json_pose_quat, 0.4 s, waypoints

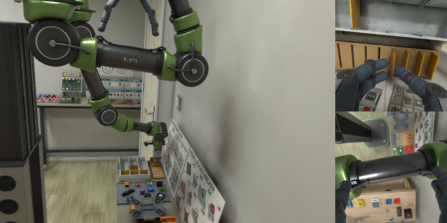R 274 -202 1619, 0 0 -100, 100 0 0, 126, tips 0 -75 146, 12 74 147, -12 74 147. L 495 443 860, 0 1 -100, -1 100 1, 11, tips 0 15 145, 12 -13 146, -12 -13 146. Base. Camera 235 -981 1625, 20 93 -30, 98 -18 8
{"right": {"position": [0.274, -0.202, 1.619], "rotation": [0.000, -0.707, -0.707, 0.001], "gripper": 0.126, "thumb": [0.000, -0.075, 0.146], "index": [0.012, 0.074, 0.147], "middle": [-0.012, 0.074, 0.147]}, "left": {"position": [0.495, 0.443, 0.860], "rotation": [0.002, -0.005, 1.000, 0.003], "gripper": 0.011, "thumb": [0.000, 0.015, 0.145], "index": [0.012, -0.013, 0.146], "middle": [-0.012, -0.013, 0.146]}, "base": [0.000, 0.000, 0.000]}

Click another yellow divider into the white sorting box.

{"left": {"position": [0.495, 0.445, 0.836], "rotation": [0.002, 0.000, 1.000, 0.003], "thumb": [0.000, 0.014, 0.145], "index": [0.012, -0.014, 0.146], "middle": [-0.012, -0.012, 0.146]}}
